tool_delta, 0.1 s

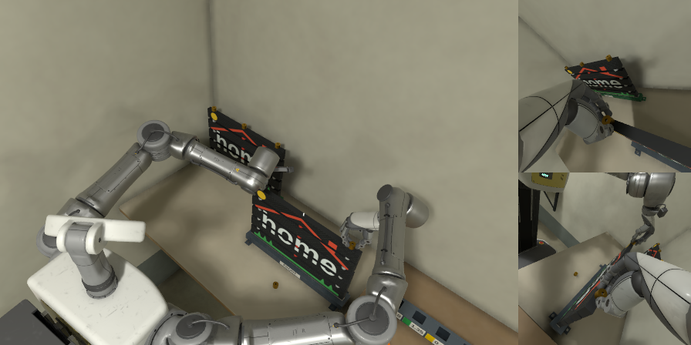R 335 940 706, -1 100 0, -87 -1 49, 12, tips 16 35 134, 25 64 135, 6 63 134, -11 45 63. L 51 940 957, 0 100 0, 12 0 -99, 13, tips 16 -36 134, 26 -66 135, 6 -66 134, -11 -45 63. Base. Camera 1270, 3 68 74, 100 -4 0

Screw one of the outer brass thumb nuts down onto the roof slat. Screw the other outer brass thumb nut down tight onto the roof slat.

R500501499501500504489t500518494i498492497m500495498r500500498 L500500499500500505487t502478492i497513496m500509496r500499498 B500500500
